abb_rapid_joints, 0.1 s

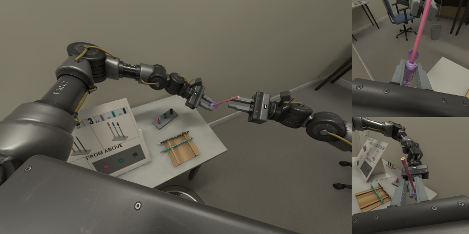R joints 67 57 -79 113 -7 29 -132, 505 -117 217, 9 100 -3, 91 -7 41, 20. L joints 93 25 -112 97 -7 17 -122, 546 -52 138, 0 -89 -45, -92 18 -36, 23. Torso joints 609. Base. Head 14 52. Camera 123 18 548, 60 15 -78, 25 -97 0
T_ROB_R: MoveAbsJ [66.8,56.8,-79.0,112.6,-7.3,28.7,-132.2], vmax, fine, tool0;
T_ROB_R: g_MoveTo 20.2;
T_ROB_L: MoveAbsJ [93.0,25.0,-112.1,96.9,-7.1,16.6,-122.0], vmax, fine, tool0;
T_ROB_L: g_MoveTo 23.4;
Set_torso [609.1];
Set_base [0.0,0.0,0.0];
Set_head [14.3,51.6];

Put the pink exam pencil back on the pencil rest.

T_ROB_R: MoveAbsJ [56.6,49.0,-76.4,101.2,5.0,45.6,-134.2], vmax, fine, tool0;
T_ROB_L: MoveAbsJ [93.0,25.0,-112.1,96.8,-7.0,16.6,-122.0], vmax, fine, tool0;
T_ROB_L: g_MoveTo 0.0;
Set_base [0.2,0.0,0.0];
